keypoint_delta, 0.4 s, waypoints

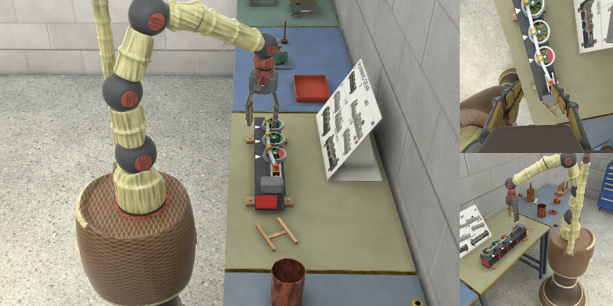R 102 1051 1624, -1 100 1, 97 1 -23, 70. Base. Camera 1345, 0 59 81, 100 1 0

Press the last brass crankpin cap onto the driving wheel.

done
